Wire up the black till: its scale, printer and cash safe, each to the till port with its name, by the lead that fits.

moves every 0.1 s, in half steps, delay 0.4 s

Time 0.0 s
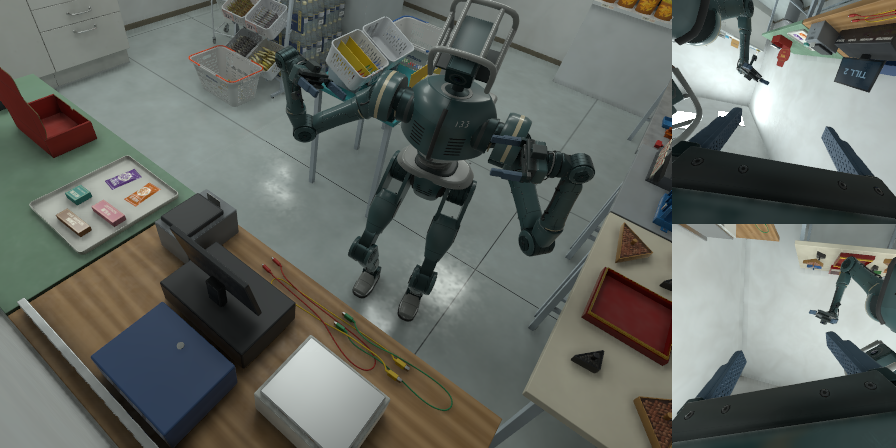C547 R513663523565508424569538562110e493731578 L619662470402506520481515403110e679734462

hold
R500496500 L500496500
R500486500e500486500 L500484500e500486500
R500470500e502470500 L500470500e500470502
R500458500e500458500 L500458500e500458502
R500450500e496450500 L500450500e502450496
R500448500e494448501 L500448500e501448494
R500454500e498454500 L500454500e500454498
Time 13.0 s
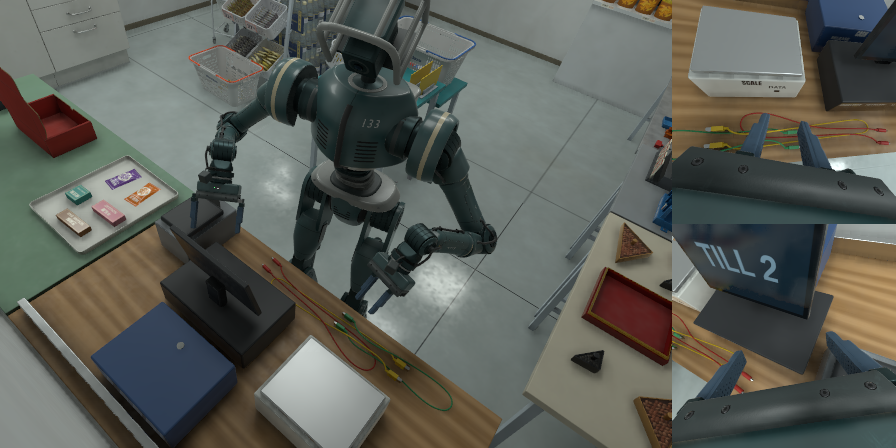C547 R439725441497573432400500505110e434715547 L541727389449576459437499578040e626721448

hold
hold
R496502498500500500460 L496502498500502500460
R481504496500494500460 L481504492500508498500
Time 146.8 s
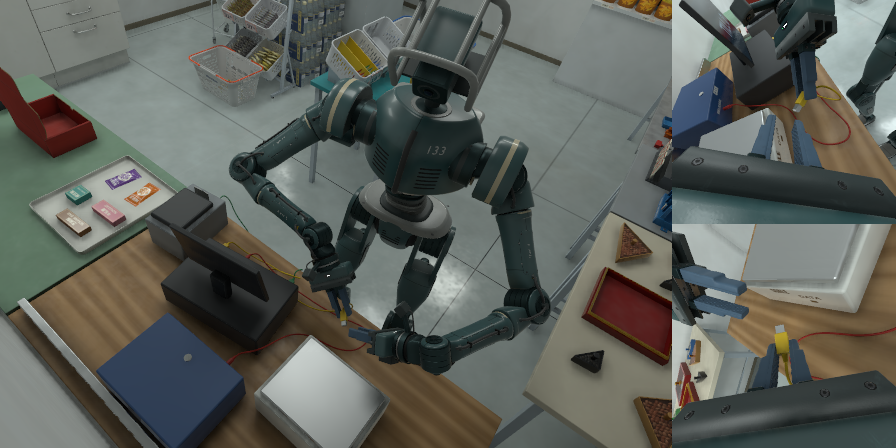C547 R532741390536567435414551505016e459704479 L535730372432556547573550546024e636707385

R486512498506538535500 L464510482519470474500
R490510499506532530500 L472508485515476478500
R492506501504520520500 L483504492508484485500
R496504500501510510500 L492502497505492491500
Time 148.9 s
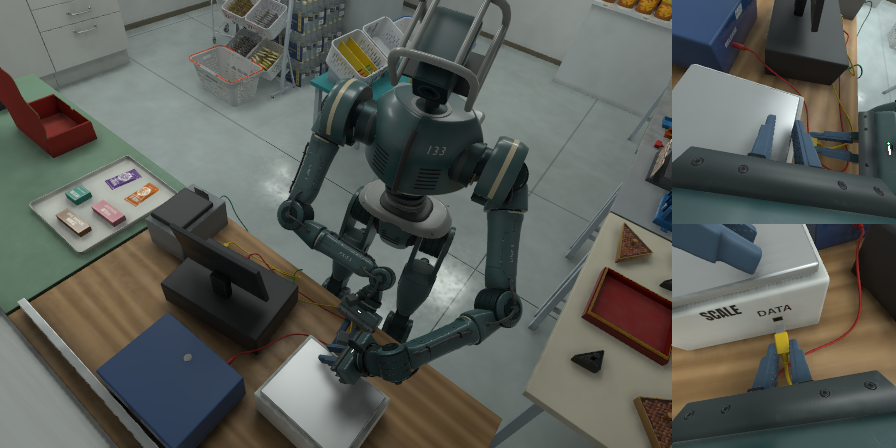C547 R530761378456570443421500561015e494717454 L519739362441571538554500584024e616703380

L500504500
L500512500
L500520500
L498522500
L500524500
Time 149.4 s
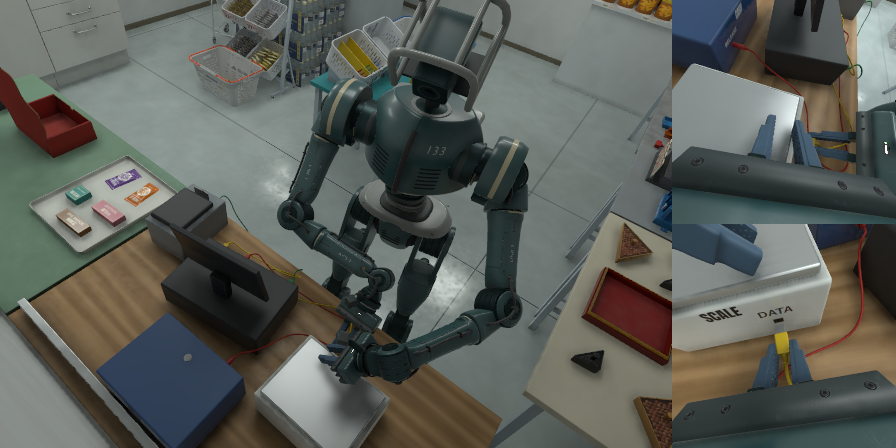C547 R529761378456570443421500561015e494717454 L519739362441571538554500584024e616703380

L500526500
hold
hold
hold
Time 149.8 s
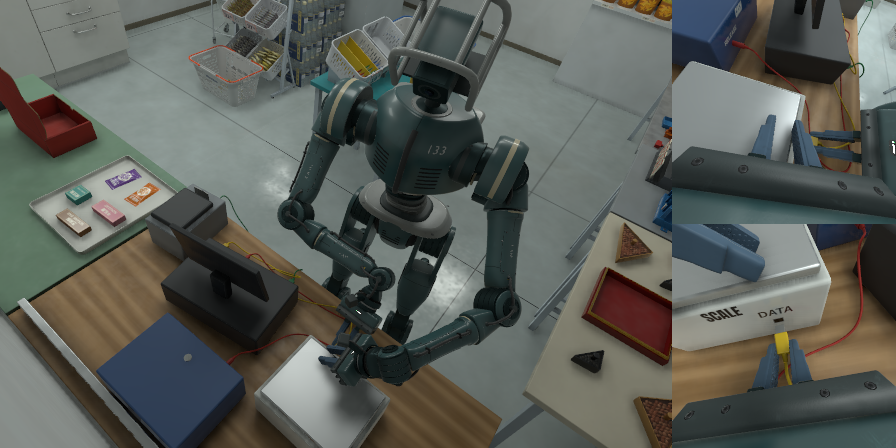C547 R530761378456570443421500561015e494717454 L519741362440570538554501584024e616704381

hold
R495500495
R490500483 L504524502
R483502476
R485502478
R486502482
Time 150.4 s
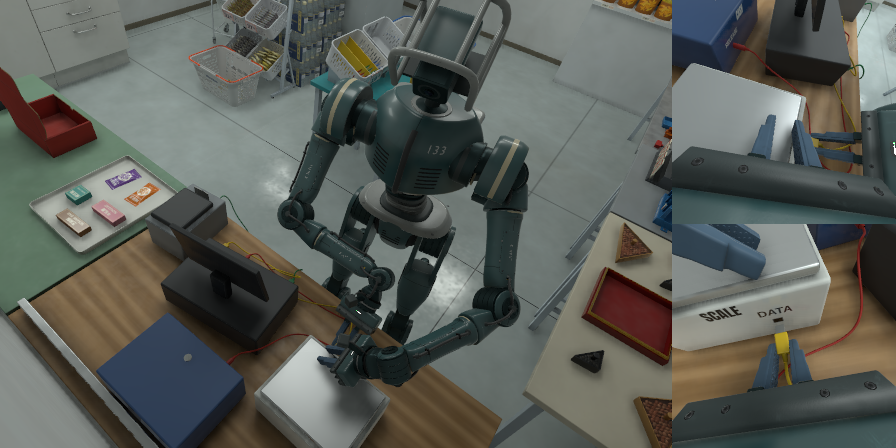C547 R529761378456570443421500561015e494717454 L519741362439569539554501584024e616704381

R483502478 L504526500
R483502478
R481502474
R478502472
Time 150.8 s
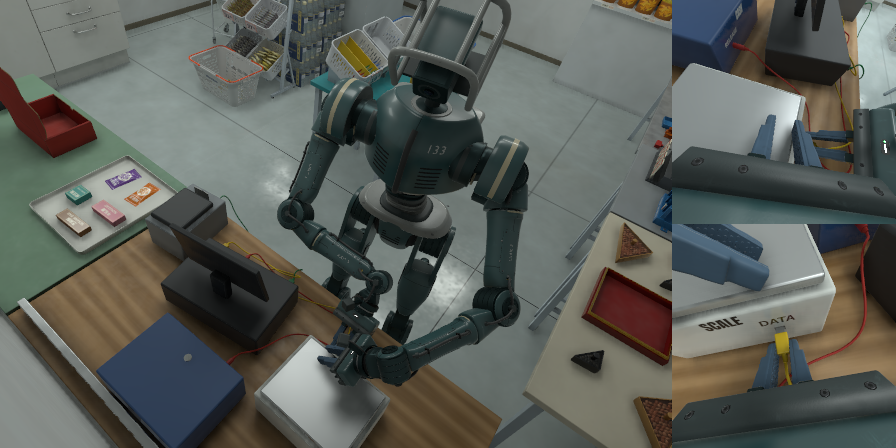C547 R528761375456570443421500561016e494717453 L519741362439570539554501584024e616704381

R477502473
R481502476
R479502474 L502528498
R478502472
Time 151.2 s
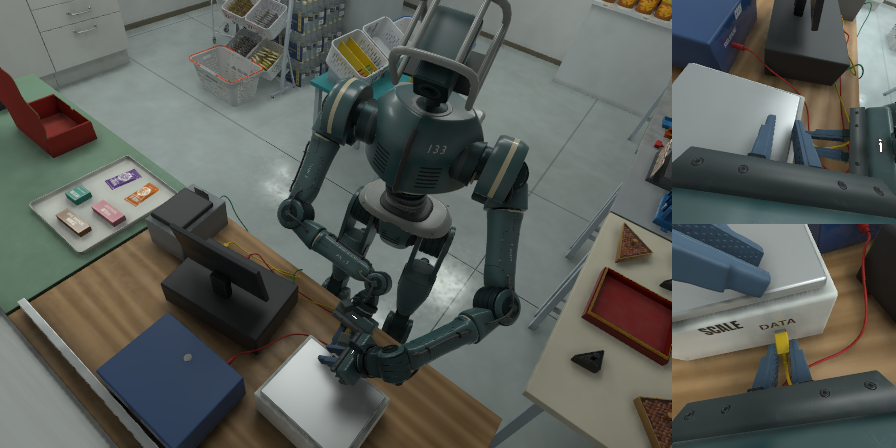C547 R527761374457571444421500561016e494716453 L519741363439570539554501584024e616704381

R476502471
hold
hold
hold
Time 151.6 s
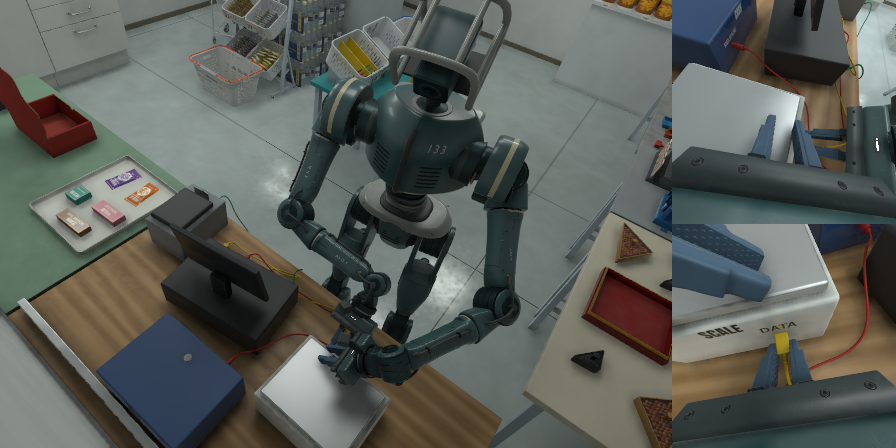C547 R526761373457571444421500561016e494716452 L519741363439569539554501584024e615704381

hold
R483502480
R488502485
R490502487
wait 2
R495502495
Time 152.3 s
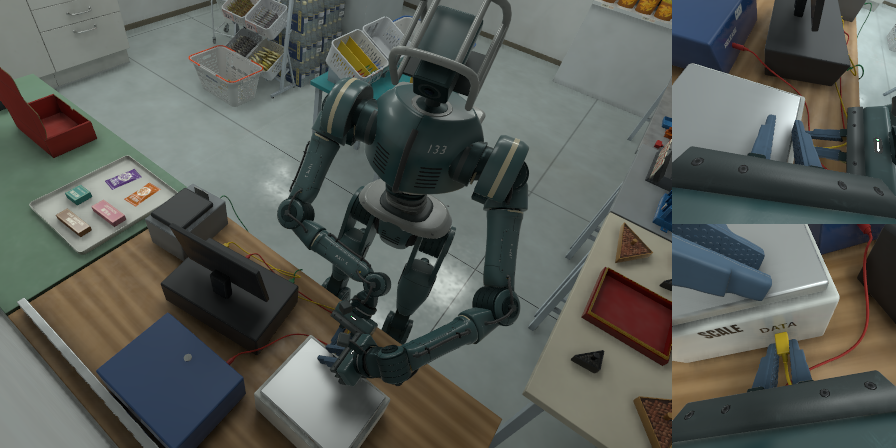C547 R526761373457571444421500561016e494716453 L519741363439569539554501584024e615704381

R500502500
R500502502
L506526501
hold
hold
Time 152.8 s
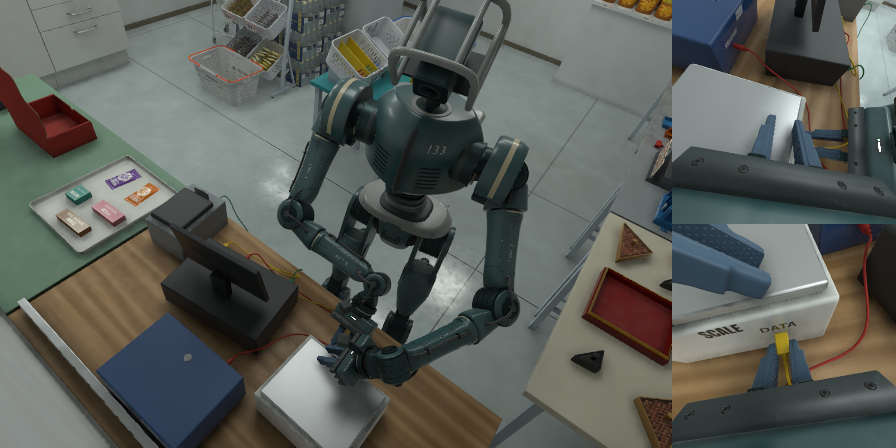C547 R526761373457570444421500561016e494716453 L519741362439569539554501584024e615704381

R500502500 L504514502
R500502498500500500516 L506500501
L507470507
R500500500 L508438517500500498526
R503484506 L518424534
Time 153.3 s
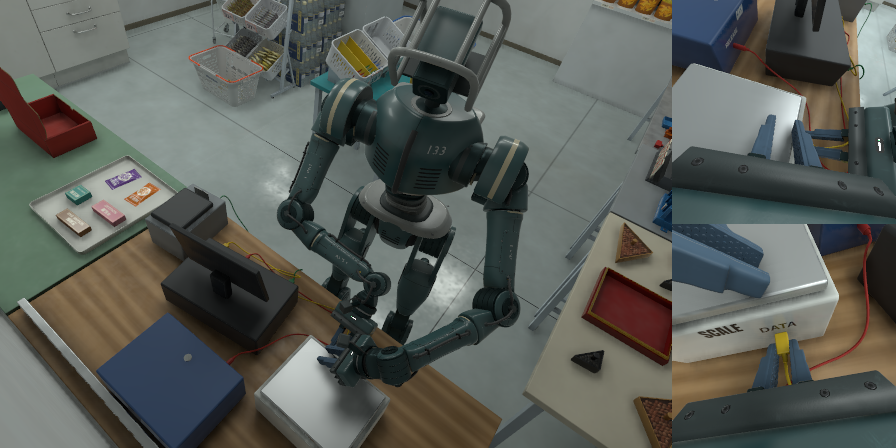C547 R526761373456570443421500561016e494717453 L519741362439569539554501584024e616704381

R507466511500500500518 L528424547
R514434518e489488491 L530436549
R517410526e486484486 L523450541
R515410524e490484485 L513470527
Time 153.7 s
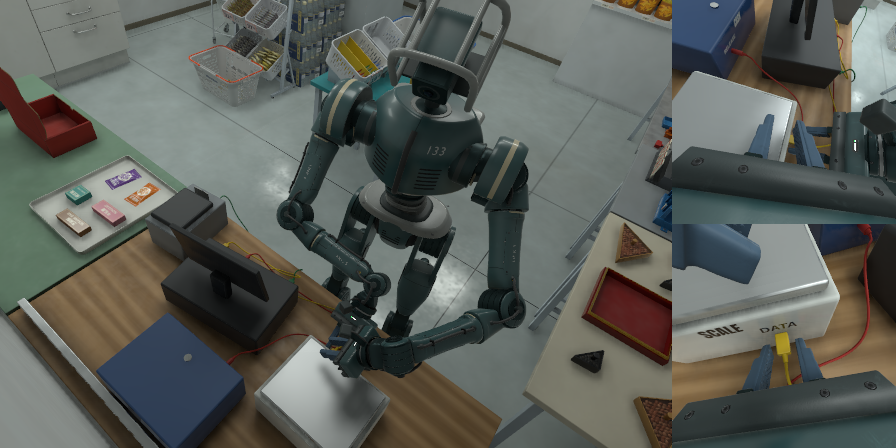C547 R526761373456570443421500561032e494717453 L521732365441571538554500584033e618703380

R511428521e496486486 L508486513
R507454511
R503476506
R500492502
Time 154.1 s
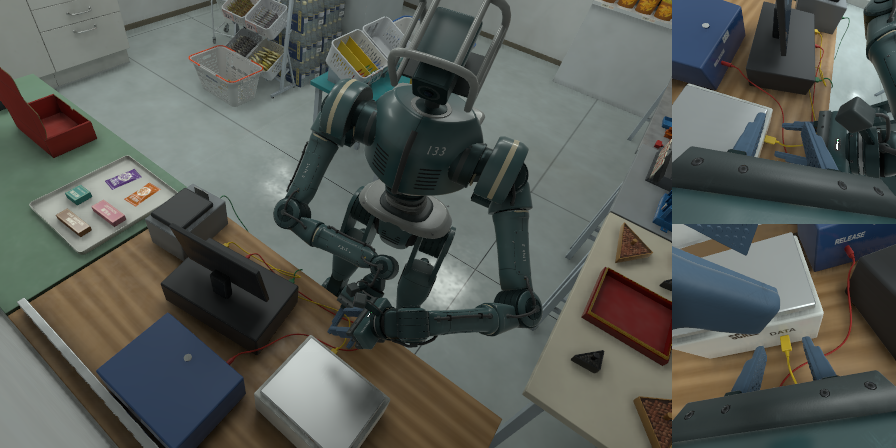C547 R529745378457570443420500560050e492715452 L526720375441571538554500584050e626701379

hold
hold
hold
hold
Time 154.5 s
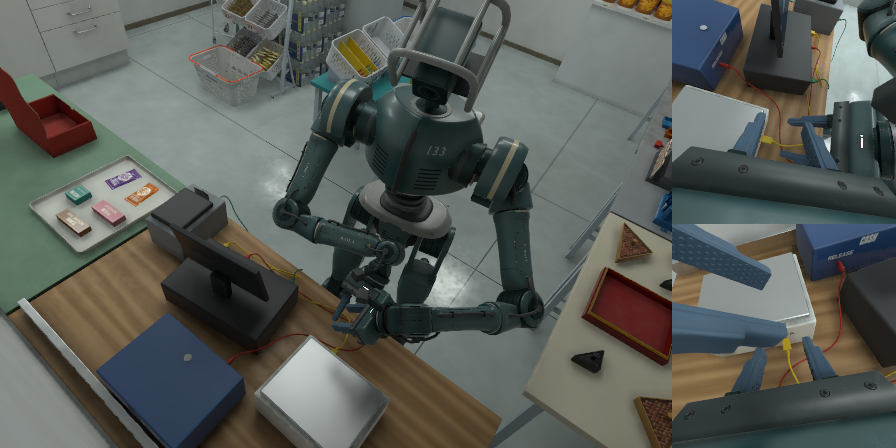C547 R530737380457570443420500561050e491712449 L527719375441571538554500584050e627700378

hold
hold
hold
hold
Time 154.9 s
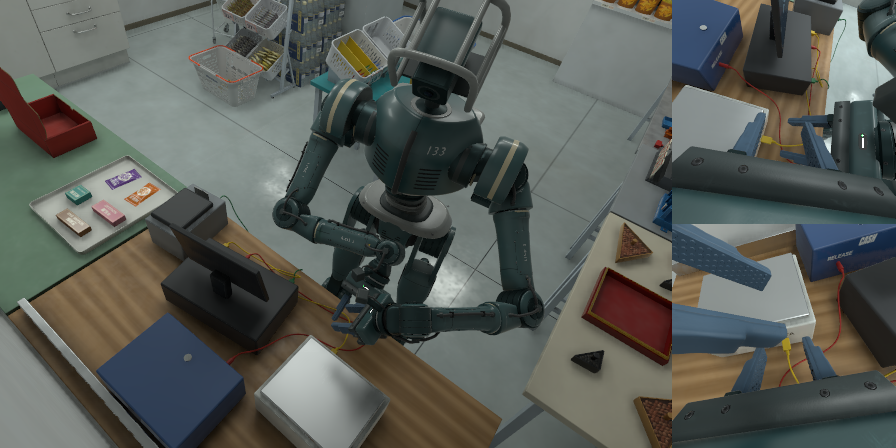C547 R530737380456570443421500561050e491712449 L527719375441571538554500584050e627700379

hold
hold
hold
hold
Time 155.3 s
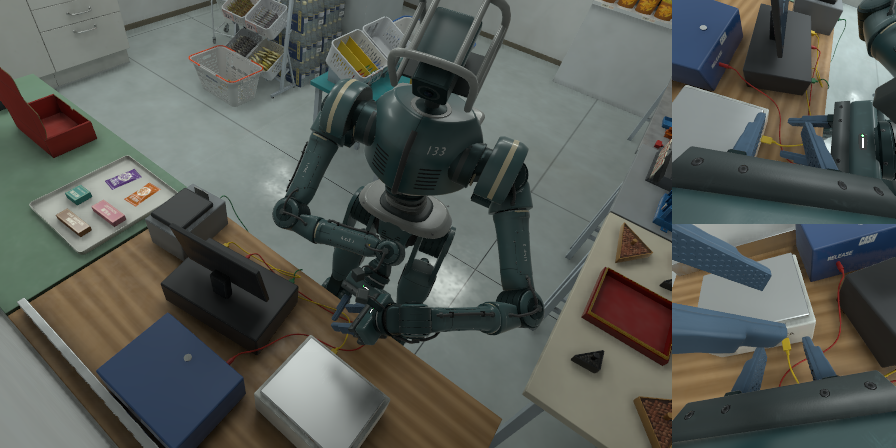C547 R530737380456570443421500561050e491712449 L527719375441571538554500584050e627700379

done
